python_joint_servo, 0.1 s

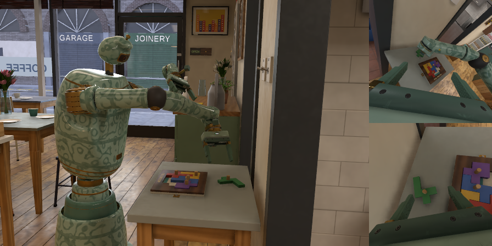R joints 109 -2 -118 57 -137 106 86, 661 -106 93, 32 -52 -79, -86 -52 0, 85. L joints 79 56 -31 140 107 -84 -104, 447 125 338, 55 -67 -50, -59 -73 34, 110. Torso joints 228. Base. Camera 835 -1454 466, -23 96 -16, 97 24 2
right.servo_j([1.903, -0.035, -2.053, 1.000, -2.390, 1.855, 1.502])
right.gripper.move(0.085)
left.servo_j([1.372, 0.981, -0.547, 2.443, 1.864, -1.471, -1.818])
left.gripper.move(0.110)
torso.move(0.228)
base.move(0.000, 0.000, 0.000)

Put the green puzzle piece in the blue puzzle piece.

right.servo_j([1.865, -0.047, -2.040, 0.929, -2.402, 1.754, 1.440])
